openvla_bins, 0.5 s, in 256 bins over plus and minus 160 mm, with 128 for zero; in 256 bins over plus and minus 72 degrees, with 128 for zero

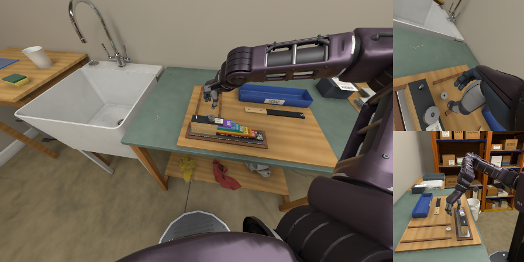R 53 -106 490, 0 62 79, -36 -74 57, 32, tips 12 17 104, 20 62 106, 5 62 105, -8 34 55, -18 33 50. Base. Camera 1304, 0 -62 -78

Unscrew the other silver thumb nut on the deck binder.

129 151 111 128 149 155 101 128 128 128 128 128 128 128 128 128 128 128 128 128 128 128 128 128 128
